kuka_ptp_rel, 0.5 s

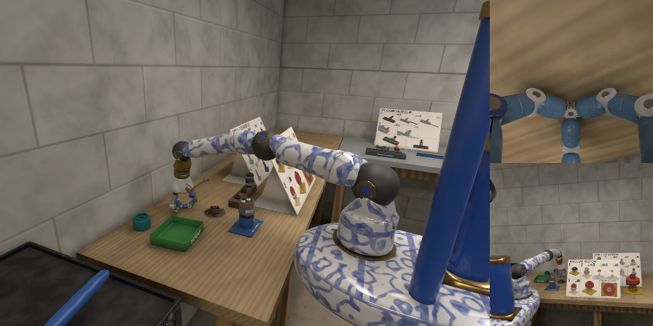R joints 21 80 46 37 -53 67 -24, 736 -114 861, 14 -8 -99, 85 52 8, 11, tips 0 -14 132, 12 7 131, -12 7 132. Torso joints 581. Base. Camera 103 744 1416, 37 -87 -32, -92 -40 3

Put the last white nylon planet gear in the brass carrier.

PTP_REL {A1 5.14, A2 -6.23, A3 -1.32, A4 16.42, A5 -0.70, A6 -6.04, A7 6.82}
GRIP(0.0)
